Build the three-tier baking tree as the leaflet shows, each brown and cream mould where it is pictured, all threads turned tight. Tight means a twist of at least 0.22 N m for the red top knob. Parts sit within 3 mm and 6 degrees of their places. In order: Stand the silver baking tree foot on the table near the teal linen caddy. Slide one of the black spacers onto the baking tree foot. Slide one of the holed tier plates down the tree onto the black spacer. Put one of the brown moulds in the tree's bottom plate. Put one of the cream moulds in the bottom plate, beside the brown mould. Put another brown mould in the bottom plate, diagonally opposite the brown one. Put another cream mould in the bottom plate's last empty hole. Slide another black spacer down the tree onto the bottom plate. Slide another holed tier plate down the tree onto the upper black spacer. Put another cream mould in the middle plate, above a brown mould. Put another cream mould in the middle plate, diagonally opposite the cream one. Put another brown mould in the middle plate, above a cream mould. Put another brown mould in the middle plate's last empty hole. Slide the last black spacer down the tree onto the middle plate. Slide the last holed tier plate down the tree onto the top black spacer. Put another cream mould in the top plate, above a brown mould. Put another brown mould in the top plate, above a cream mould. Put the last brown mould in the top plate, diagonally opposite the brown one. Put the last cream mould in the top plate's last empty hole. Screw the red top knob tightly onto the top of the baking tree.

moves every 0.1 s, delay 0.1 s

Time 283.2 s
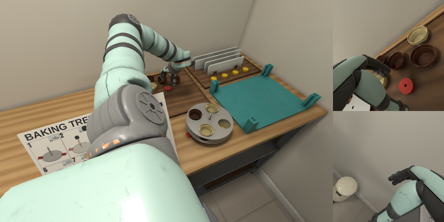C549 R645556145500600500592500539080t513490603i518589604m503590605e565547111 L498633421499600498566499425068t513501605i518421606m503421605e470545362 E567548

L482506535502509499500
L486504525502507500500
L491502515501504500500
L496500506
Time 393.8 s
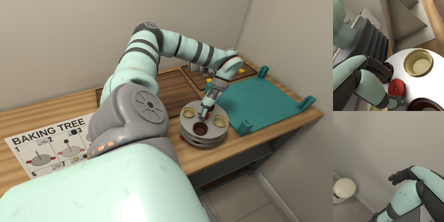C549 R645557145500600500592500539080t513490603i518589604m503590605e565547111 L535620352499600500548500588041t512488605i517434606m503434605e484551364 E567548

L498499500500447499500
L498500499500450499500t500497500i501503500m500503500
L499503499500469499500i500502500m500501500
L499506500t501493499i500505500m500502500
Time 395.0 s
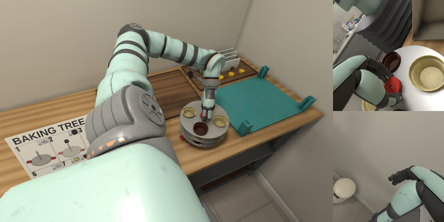C549 R645557145500600500592500539080t513490603i518589604m503590605e565547111 L535622352500600500515500599030t513482604i518440605m503438605e474551363 E567548

L500499499500554500500m501504500
L499499499501554501500t500492498i500506499m501503499
L499499499501554501500t499494499i500504499m500501499
L499499499501554501500t498495500i500502500
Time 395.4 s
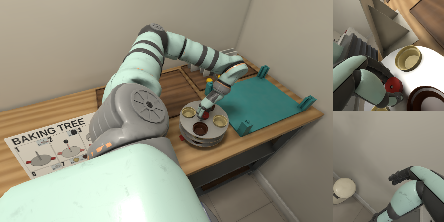C549 R645557145500600500592500539080t513490603i518589604m503590605e565547111 L535622352501600500582500557030t514483604i518440605m504439605e488552364 E567548

L499499500501555500500t498496499i500501500m500499500
L499499500500554500500
L499499499500554501500
L499499499501554501500t498495499m500501500
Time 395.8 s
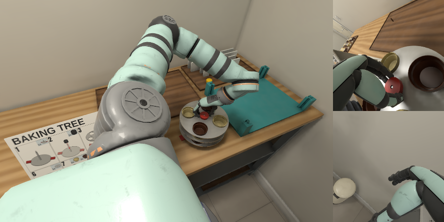C549 R645557145500600500592500539080t513490603i518589604m503590605e564547111 L535622352500600500598499479032t514483604i518440605m503438605e496546363 E567548

L498499500501554500500t498491499i500505499m500502500
L498499500500550500500t499492499i500504499
L498499499500531500500t500497500i500501500m500501500
L497499500500511500500t500501500i500499500m500499500
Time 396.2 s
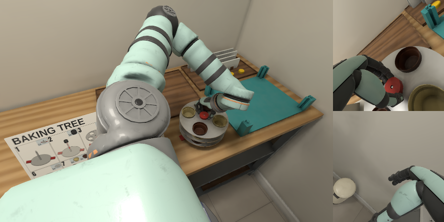C549 R645557145500600500592500539080t513490603i518589604m503590605e564547111 L536622352500600500558500418031t514483604i518440605m503439605e495541363 E567548

Lt500502500i500498500m500498500
Lt499502500i500497500m500497500
Lt499502500i500497500m500496500
Lt499502500i500497500m500498500
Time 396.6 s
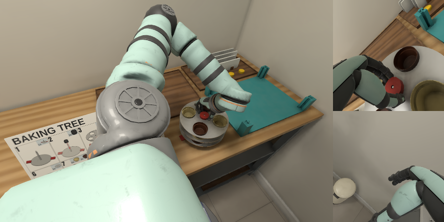C549 R645557145500600500592500539080t513490603i518589604m503590605e565547111 L536622352500600500554500416036t515486605i518437605m503437605e494540363 E567548

Lm500499500
hold
hold
L500495500
L499491500500497500500
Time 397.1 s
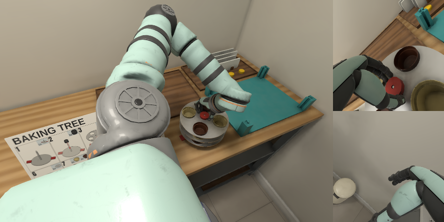C549 R645557145500600500592500539080t513490603i518589604m503590605e565547111 L536622352500600500554500416040t514487605i518435605m503435605e494540363 E567548

L498493501500478500500t499500500i500499500m500499500
L499497501500457500500
L499499500500448500500t499500500
L499499500500447500500
